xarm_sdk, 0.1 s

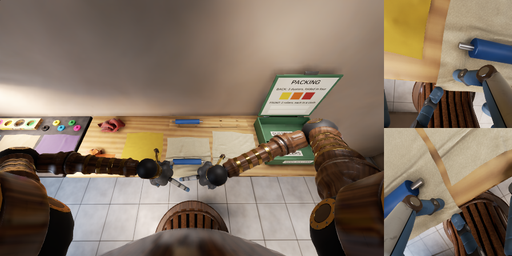R 355 -84 13, 28 5 -96, -94 -16 -29, 26, tips 0 -22 179, 144 0 159, 0 23 179, -146 0 157. L 356 143 13, 20 -13 -97, 81 -54 24, 33, tips 0 26 179, 146 0 158, 0 -26 179, -146 0 158. Base. Head 0 56. Camera 106 1 871, 56 0 -83, 0 -100 0
right.set_servo_cartesian([354.9, -83.7, 12.8, -163.3, 0.2, -80.2])
right.set_gripper_position(112)
right.move_thumb(0.0, -22.5, 179.3)
right.move_index(144.4, 0.0, 159.1)
right.move_middle(-0.2, 22.8, 179.2)
right.move_ring(-146.5, 0.0, 157.1)
left.set_servo_cartesian([356.0, 142.5, 12.6, 166.2, 0.0, 56.1])
left.set_gripper_position(143)
left.move_thumb(0.0, 26.0, 178.6)
left.move_index(145.8, 0.0, 157.5)
left.move_middle(0.1, -26.5, 178.9)
left.move_ring(-145.8, 0.1, 157.6)
base.move(0.0, 0.0, 0.0)
head.move(-0.1, 56.0)

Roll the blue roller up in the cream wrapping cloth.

right.set_servo_cartesian([358.7, -84.4, 12.0, -163.4, 0.2, -80.2])
right.set_gripper_position(110)
right.move_thumb(0.0, -23.2, 179.5)
right.move_index(146.7, 0.0, 157.4)
right.move_middle(-0.3, 22.5, 179.0)
right.move_ring(-147.1, 0.0, 157.0)
left.set_servo_cartesian([359.9, 142.8, 11.7, 166.3, 0.0, 56.1])
left.set_gripper_position(142)
left.move_thumb(0.0, 26.7, 178.6)
left.move_index(145.7, 0.0, 157.5)
left.move_middle(-0.2, -26.5, 179.1)
left.move_ring(-146.1, 0.1, 157.3)
base.move(0.1, 0.0, 0.0)
